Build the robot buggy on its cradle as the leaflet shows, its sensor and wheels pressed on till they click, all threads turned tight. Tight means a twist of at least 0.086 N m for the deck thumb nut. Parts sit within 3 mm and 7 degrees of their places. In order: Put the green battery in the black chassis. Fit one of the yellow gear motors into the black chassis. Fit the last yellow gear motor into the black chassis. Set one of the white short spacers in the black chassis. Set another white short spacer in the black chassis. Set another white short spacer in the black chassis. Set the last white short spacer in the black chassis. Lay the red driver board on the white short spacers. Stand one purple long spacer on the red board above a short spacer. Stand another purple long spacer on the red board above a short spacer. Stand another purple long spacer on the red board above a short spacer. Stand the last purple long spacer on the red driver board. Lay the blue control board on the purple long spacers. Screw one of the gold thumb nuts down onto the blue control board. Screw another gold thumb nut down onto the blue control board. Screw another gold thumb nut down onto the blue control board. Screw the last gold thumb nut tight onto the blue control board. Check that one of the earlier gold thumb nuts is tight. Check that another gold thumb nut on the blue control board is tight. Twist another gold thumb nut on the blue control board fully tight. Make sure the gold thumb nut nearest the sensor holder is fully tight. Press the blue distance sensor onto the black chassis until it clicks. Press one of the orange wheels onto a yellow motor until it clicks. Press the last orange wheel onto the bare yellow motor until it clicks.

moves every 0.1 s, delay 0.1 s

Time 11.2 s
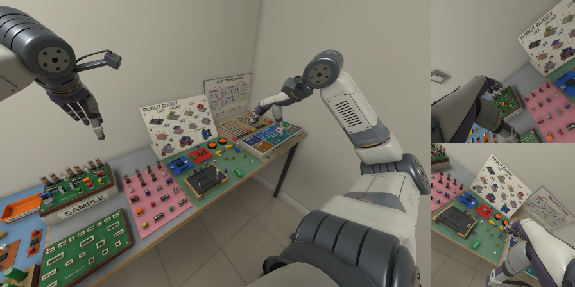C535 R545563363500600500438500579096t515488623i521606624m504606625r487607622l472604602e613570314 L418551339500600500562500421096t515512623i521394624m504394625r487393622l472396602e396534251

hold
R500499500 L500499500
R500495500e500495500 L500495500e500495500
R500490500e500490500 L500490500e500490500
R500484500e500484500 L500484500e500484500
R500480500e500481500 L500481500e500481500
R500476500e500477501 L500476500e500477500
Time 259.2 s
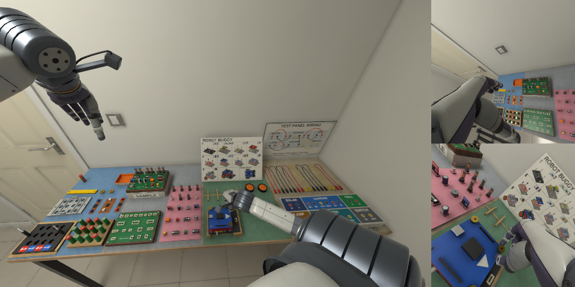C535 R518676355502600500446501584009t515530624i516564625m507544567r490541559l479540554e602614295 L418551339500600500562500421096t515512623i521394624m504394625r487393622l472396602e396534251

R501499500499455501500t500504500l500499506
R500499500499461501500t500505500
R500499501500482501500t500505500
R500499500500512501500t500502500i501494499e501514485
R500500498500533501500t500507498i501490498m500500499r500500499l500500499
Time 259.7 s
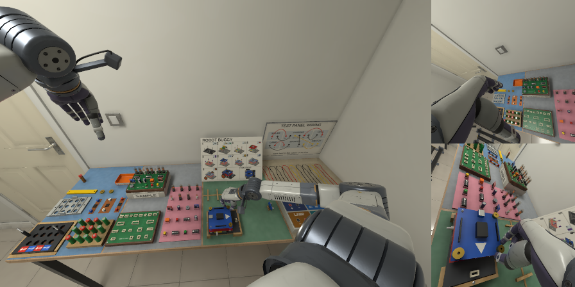C536 R518676354501600500416501554008t515533625i515567626m506543574r490540566l479539560e607597309 L418552339500600500562500421096t515512623i521394624m504394625r487393622l472396602e396534251

R501500500500546501500t501512496i501487497m501500497r500500497l501500497
R501499502501554500500t502513495i501489496
R501499503501559499500t502513496i502487496m500500497r500500497l501501497
R501499502501561499500m500500497r500500497l501500497
R500499501501561499500m500500497l500500498e429550471
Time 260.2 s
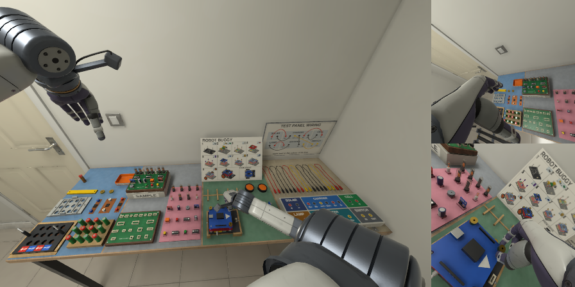C535 R518676355500600500491500600003t514535624i516562625m506543569r491540562l479540556e589630282 L418551339500600500562500421096t515512623i521394624m504394625r487393622l472396602e396534251

R501499501501561499500m500500497r500500497l500500498
R501499501501561499500
R501499500500559499500t502512496i501490497m500500498l500500498e425519500
R500499500500527499500t500506499i500496499m500500499l500500499
R501499500500482499500t499500500i500501500m500500501r500500501l500500501
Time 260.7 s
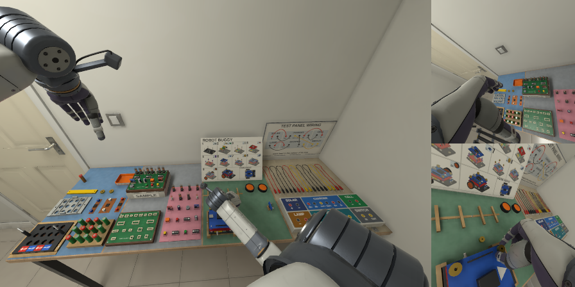C535 R518676355500600500573500569003t514535625i516562625m507543566r491540559l479540553e557642278 L418551339500600500562500421096t515512623i521394624m504394625r487393622l472396602e396534251

R503499500500451499500t500497500i500503500e564485500
R503500499500442500500t500497500i500504500
R501500499500440501500i500502500
R499500500500439501500i500499500e575452525
R498499500500440500500t500497500m500500501r500500501l500500501
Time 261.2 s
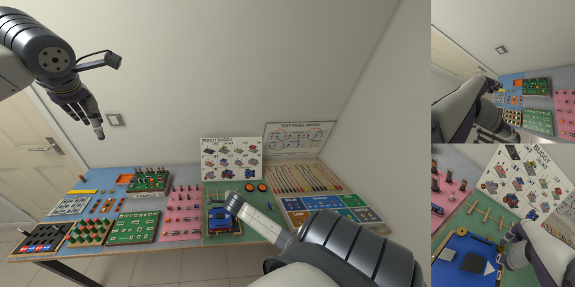C535 R518676355501600500486500599008t515531625i516565625m507543567r491540560l479540554e590629284 L418551339500600500562500421096t515512623i521394624m504394625r487393622l472396602e395534251

R498500499499440500500t500502499i499499500m500500507r499500506l500499505
R499500499499446501500t501507499i500496500
R501499500499454502500t500506500
R500499500499460502500t500500499i500499500
R500499500500483501500t500504498i501493498m500500499r500501500e502477520
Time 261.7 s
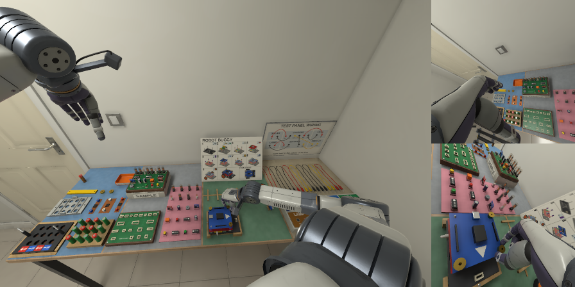C535 R517676355501600500414501550007t516533625i515566626m507543574r490540566l478539559e606597310 L418551339500600500562500421096t515512623i521394624m504394625r487393622l472396602e395534251

R499499499500513501500t500509497i502487496m500500497r500500497l501501498e500522479
R499499497500534501500t500513496i502486495l501501497
R501499499500546500500i502490497m500500497r500500497
R501499500501555500500t504512497m500500497r500500497l501500498
R501499501501559500500t504510497m500500497r500500497l501500498
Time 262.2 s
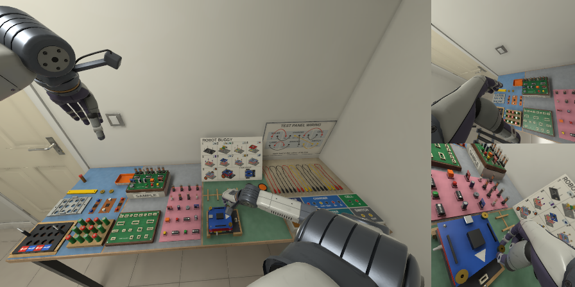C535 R517676355500600500453500588003t513535624i516561625m507543570r490540562l479540556e599619290 L418551339500600500562500421096t515512623i521394624m504394625r487393622l472396602e395534251

R500499501501561500500m500500497l500500498
R500499501500561499500m500500497r500501497l500500498e424547472
R500499501500561499500
R500499501500561499500t503511497m500500497r500501497l500501498e424525498
R500499500501558499500t502510497i500492497e432515507
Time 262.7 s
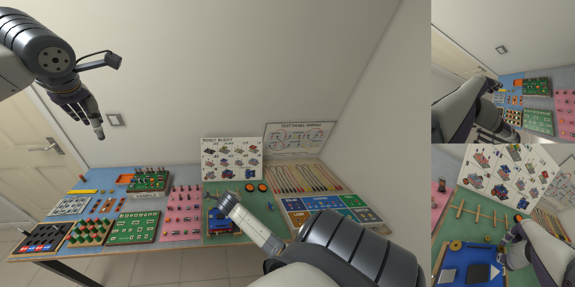C535 R518676355499600499553501585003t514534624i516560625m507544566r490541558l479540553e564641276 L418551339500600500562500421096t515512623i521394624m504394625r487393622l472396602e396534251

R500499500501523499500t501504499i500497499m500500499r499500500l501500500
R501499501500479499500t500499500i500501500m500500502r500500502l500499501
R502499500500450499500t501497500i501502500e565484502
R502499499500443500500t500498500
R501499500500441500500e577463516
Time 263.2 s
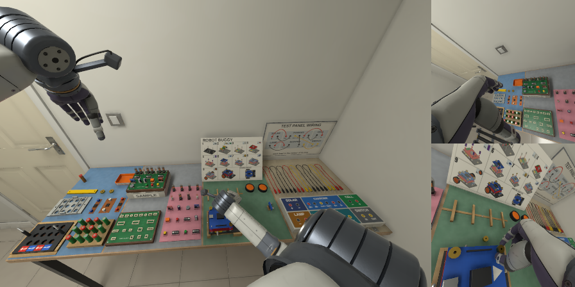C535 R518676355501600500525500597008t515531624i516564625m507544566r490541559l478539553e576637279 L418551339500600500562500421096t515512623i521394624m504394625r487393622l472396602e396534251

R499500501500440501500
R499500500500441501500
R499500499499442501500t501503500i499499500m499500508r500499507l501500506
R500499500499448501500t501504500i499502500
R501499501499454501500
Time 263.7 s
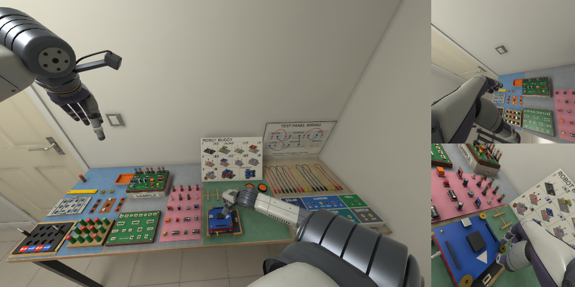C535 R517676355501600500430501572006t515533624i516565625m506543573r490540565l479539558e605608300 L418551339500600500562500421096t515512623i521394624m504394625r487393622l472396602e396534251

R500499501500462501500t500503500
R500499502500487501500t500503500i500502500e502482515
R500499502500517501500t499500500i499500500e499524477
R500500499500536501500t499506498i500495499m500500499r500501499l500500499
R501499500500548500500t501511496i501490497m500500497r500500497l500500497
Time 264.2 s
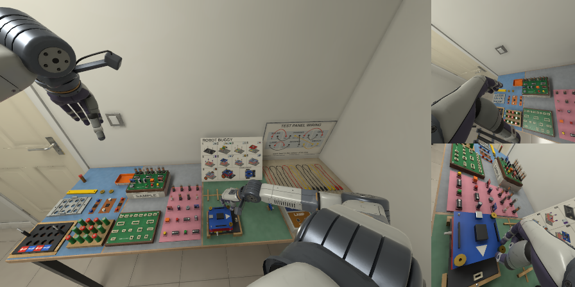C535 R517676354500600500425500567005t514534624i515566625m506544574r490540566l479539559e606606301 L418551339500600500562500421096t515512623i521394624m504394625r487393622l472396602e396534251

R501500502501556500500t502512496i502489497m500500497r500500497
R501500503501560500500m500500497r500500497l501500497
R500499502501559499500m500500497r500500497l501501498
R500499501500540499500m500500497r500500497l501501498
R500499501500518499500m500500497r500500497l500500498
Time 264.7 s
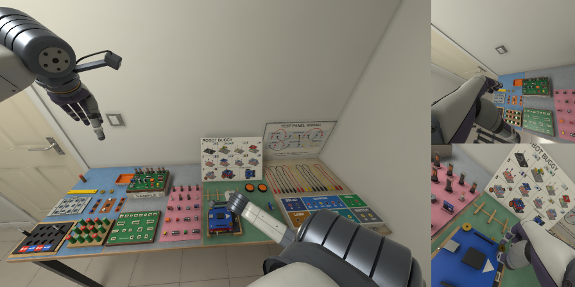C535 R518676355500600500506500600002t514536624i516563624m506544569r490540561l479540555e582635278 L418551339500600500562500421096t515512623i521394624m504394625r487393622l472396602e396534251

R502499501m500500497r500500497l500500498
hold
Rm500500497r500501498l500501498
hold
R500499500501503500500
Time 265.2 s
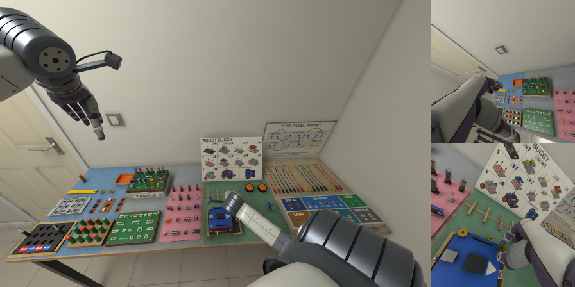C535 R518676355500600500510500600003t515536624i516563624m506544565r490541557l479541552e580635278 L418551339500600500562500421096t515512623i521394624m504394625r487393622l472396602e396534251

R500499501501521500500m500501498r499501499l500501499
R501499501500543500500e445521494
R500499501500556500500
R500499500500554499500t500509497i500494498r500501499
R500500500500517499500t500504499i500498500r500501500e479504502
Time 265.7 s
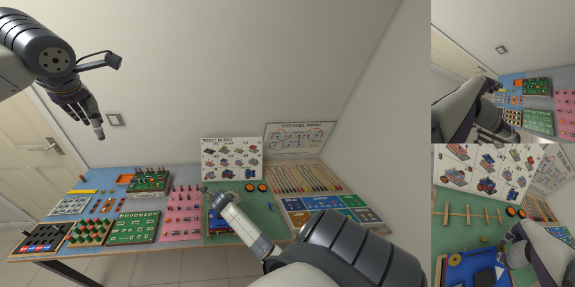C535 R518676355500600500571500570003t515535624i516563624m506545563r490542556l478542551e555643276 L418551339500600500562500421096t515512623i521394624m504394625r487393622l472396602e396534251

R501500500500473499500t500499500i500501500r500500501
R503499499500446500500r500499501e571484501
R503499499500440500500
R501500499500439500500
R498501500500439500500e575453528
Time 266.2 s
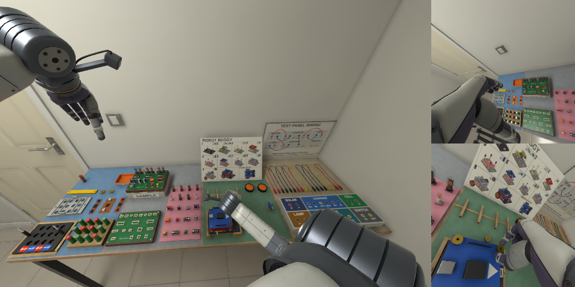C535 R518676356501600500504499600007t516533624i516564624m506545563r490541557l478542551e581634279 L418551339500600500562500421096t515512623i521394624m504394625r487393622l472396602e395534252

R497500499499438501500i500499500
R498500498499440501500t499500500i499500501m500499512r500499509l501497509
R500500498499447501500
R500499499499453501500t499500500i499498501m500500509
R500499500499463501500i500496500
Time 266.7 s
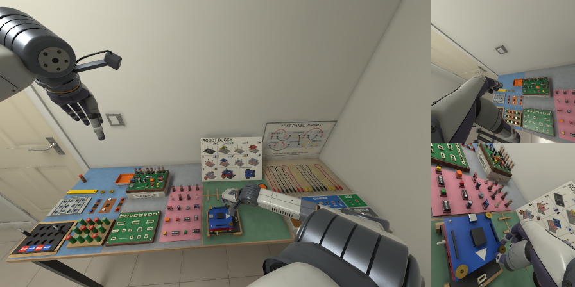C535 R517676355501600500420501559006t515532624i515564625m506543574r490540566l479539560e606603305 L418551339500600500562500421096t515512623i521394624m504394625r487393622l472396602e395534251

R500499500500491501500i501495500e503490507
R500500499500521501500i501494500
R500500497500540501500t500505499i501497499l500500499e487558446
R501500498501549501500t502510497i501493497m500500497r500500498l500500498
R501500499501556500500t502514496i501488495r500500497l501500497
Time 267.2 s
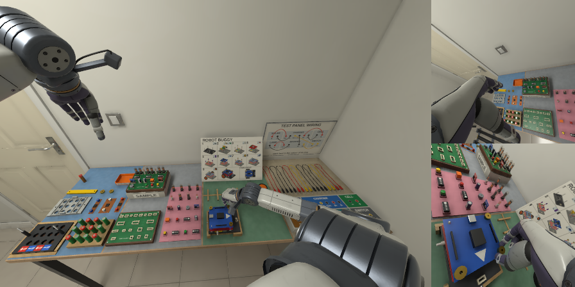C535 R517676355500600500443500582005t515533624i516561626m506544574r490540566l479539559e601617292 L418551339500600500562500421096t515512623i521394624m504394625r487393622l472396602e396534251

R501500500500560500500i502487495m500500497r500500497
R500500500500560499500t501510497m500500497r500500497l501500497
R500500499500559499500i502488496m500500497r500500497e424538478
R500500498500558499500i501489496m500500497r500500497l500500498e428526494
R500500499500558499500i501488496m500500497r500500497l500500498e436516508
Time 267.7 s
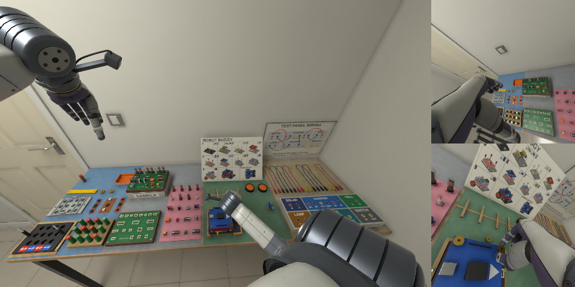C535 R518676355499600500544500590004t516534624i516560625m506544569r490540561l479539555e567641275 L418551339500600500562500421096t515512623i521394624m504394625r487393622l472396602e396534251

R500499499500545499500t500507498i501492498m500500499r500500499
R500499499500503499500t500502500i501498500m500500501r500500501l500500501e501499505
R501500499500464499500t500498500i500501500m500500502e548490501
R503500499500444499500t500497500i500503500
R502500499500439500500
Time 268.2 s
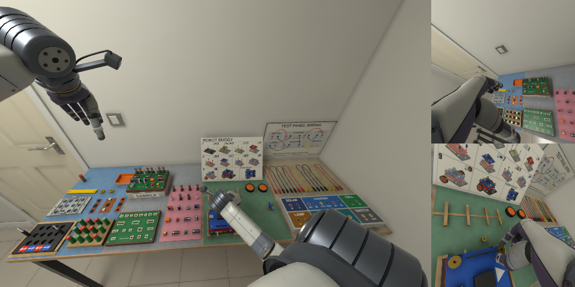C535 R518676355501600500539499592007t516531624i516562625m507544569r490540561l479539555e571639278 L418551339500600500562500421096t515512623i521394624m504394625r487393622l472396602e396534251

R500499500500439501500e578458520
R498499500499440501500t500499500m500500501r500500501l501500501
R498499500499438501500m500500502r500500502l500500502
R498500499499441501500t500505500i500495500m500499505r500501505l500500504
R499499498500449501500t500505500
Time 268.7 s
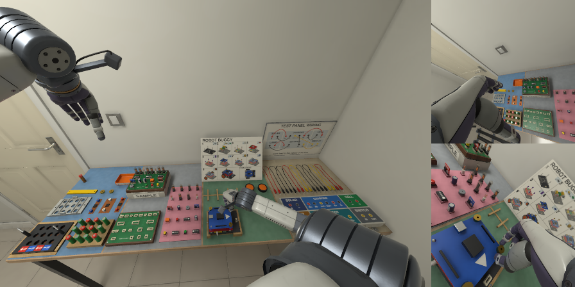C535 R517676355501600500439501579008t516531624i516563626m507544572r490540563l479539557e603613296 L418551339500600500562500421096t515512623i521394624m504394625r487393622l472396602e396534251

R500499499500456501500i500495500
R501499499499469502500t499502499i500495498
R500499499499498501500t500507497i502489496m500500498r500500498l500500499
R499499498500525501500t500512496i503483494m500500497r500500497l501500497e497534469
R499499496500541501500m500500497
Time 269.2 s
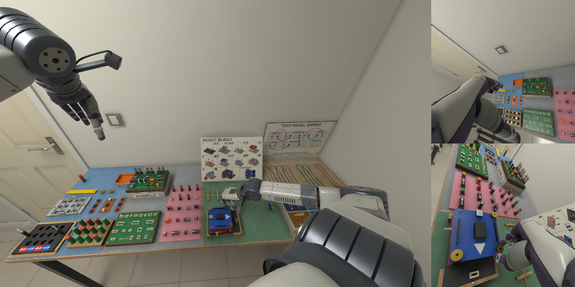C536 R518676355501600500420501560006t515532624i515562625m507543573r490541564l479539558e607601305 L418552339500600500562500421096t515512623i521394624m504394625r487393622l472396602e396534250

R501499497500551501500m500500497r500500497l501501497
R500499499500558500500m500500497r500500497
R500499500501561499500t504511497m500500497l500500498
R500499500501561499500m500500497r499500497l500500498e429553465
R500499500501561499500i502488496m500500497l500500498
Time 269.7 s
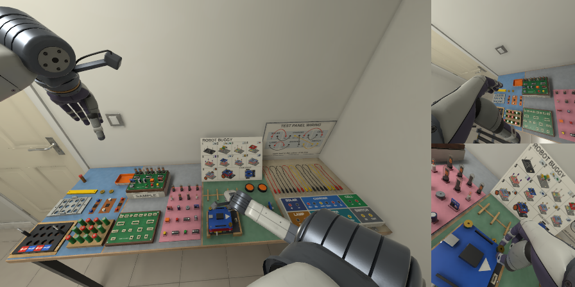C535 R518676355500600500503500600004t514533624i516560625m507544568r490540560l479540554e584633280 L418551339500600500562500421096t515512623i521394624m504394625r487393622l472396602e396534251

R500499500500561500500
R500499500500560500500m500500497r500501498l500501498e422522498
R499499500501544499500t502507498i501493498m500500499l500500499
R500498500501500498500t500501500i500499500m500500501r500500501l500500501
R501499500500463499500t500498500i500502500e548490499
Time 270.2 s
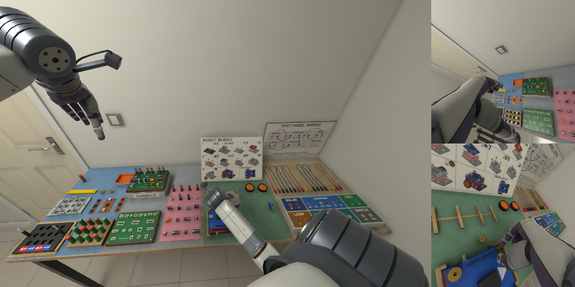C535 R518676355500600500568500574004t513533624i516561626m507544566r490541558l478540553e558642276 L418551339500600500562500421096t515512623i521394624m504394625r487393622l472396602e396534251

R502499500500444500500t501496500i500502499
R502499499500441500500t500497500
R501499499500441501500i500501500e576459520
R500499500500442501500
R499500501500442501500
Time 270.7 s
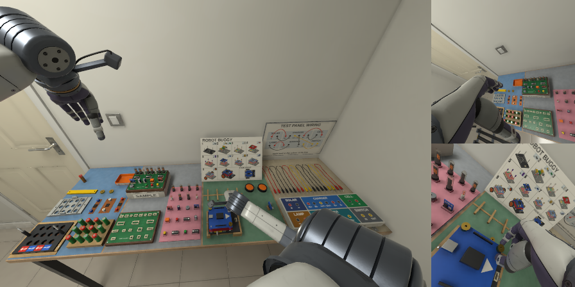C535 R517676355501600500473500596010t514530624i516564625m507544567r490541559l478540554e593626285 L418551339500600500562500421096t515512623i521394624m504394625r487393622l472396602e396534251

R500500500500444501500t501505500i500496500m499500508r500500507l501499506
R501499500500451501500i499501500
R501499501499457501500r500500505
R501499501499472501500t501500500i500496499
R500499501500502501500t501505498i502489498m500500499r500500499l500500499e500505494
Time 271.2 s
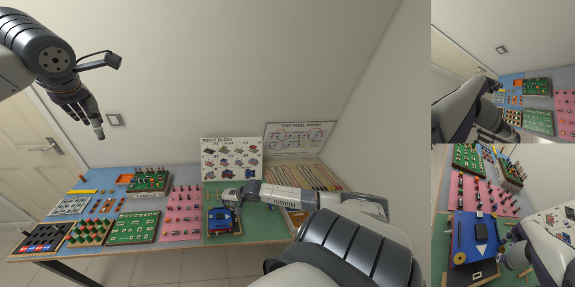C536 R517676355501600500412501547008t516532625i515567626m506544574r490540566l479539560e607596310 L418551339500600500562500421096t515512623i521394624m504394625r487393622l472396602e396534251

R499499499500528501500t500510497i502485497m500500497r500500497l500500497e495544460
R501499499500543500500t501513496i502488496m500500497l501500497
R502499500501552500500m500500497r500500497
R501499501501559500500i502489496m500500497r500500497l501501497
R501499501500561500500m500500497
